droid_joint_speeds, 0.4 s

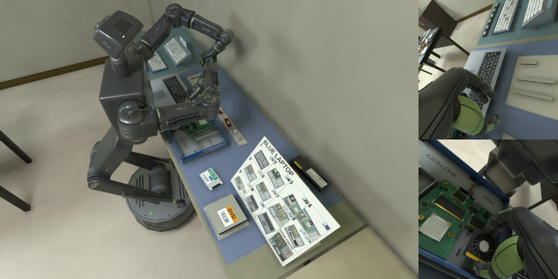R joints 81 -12 -91 70 116 -102 -110, 312 110 870, 1 -1 -100, -97 -25 0, 49, tips 15 14 124, 24 78 126, 6 78 125, -10 43 56, -22 42 51. L joints 120 37 -125 86 -59 113 8, 428 299 990, 0 -1 -100, 86 -51 0, 25, tips 15 -26 124, 23 -67 126, 7 -67 125, -10 -41 66, -21 -40 59. Torso joints 367. Base. Camera 225 -848 1737, 10 63 -77, 98 -19 -2

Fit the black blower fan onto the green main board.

[-0.01, 0.01, 0.00, 0.02, 0.00, 0.00, 0.00, 0.64, 0.000, 0.000, 0.000, 0.000, 0.000, 0.000, 0.000, 0.000, 0.000, 0.000, 0.000, 0.000, 0.000, 0.000, 0.000, 0.00, 0.00, 0.00, 0.00, 0.00, 0.00, 0.00, 0.74, 0.000, 0.000, 0.000, 0.000, 0.000, 0.000, 0.000, 0.000, 0.000, 0.000, 0.000, 0.000, 0.000, 0.000, 0.000, 0.000, 0.000, 0.000, 0.000]
